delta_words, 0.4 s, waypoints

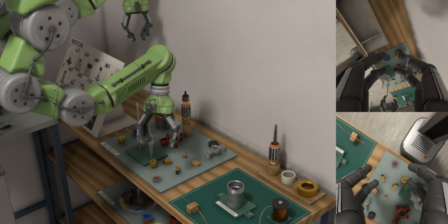R -65 776 1303, -7 97 -22, -94 1 34, 72, tips 18 -47 147, 18 40 147, -18 39 146, -18 -38 146. L -139 581 1744, 0 100 0, 98 0 19, 21, tips 18 19 147, 18 -18 146, -18 -18 147, -18 18 147. Base. Camera 927, -2 46 89, 100 5 0

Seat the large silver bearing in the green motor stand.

R left 3 down 8 near 1 tipnear 12 ccw 25 tipleft 2 close 28t500517500i500488500m500488500r500512500 L left 11 down 8 away 38 tipaway 0i500500500m500500499r500500500 B500500500
